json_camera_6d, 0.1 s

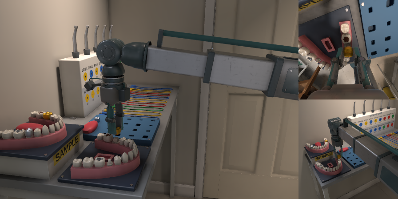R -103 84 753, 0 95 30, 45 -27 85, 25. Base. Camera 1241, -1 -96 -30
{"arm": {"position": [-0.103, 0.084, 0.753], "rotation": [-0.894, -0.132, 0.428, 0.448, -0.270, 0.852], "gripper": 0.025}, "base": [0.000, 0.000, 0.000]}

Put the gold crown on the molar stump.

{"arm": {"position": [-0.102, 0.094, 0.752], "rotation": [-0.895, -0.129, 0.428, 0.447, -0.267, 0.854], "gripper": 0.024}, "base": [0.000, 0.000, 0.000]}
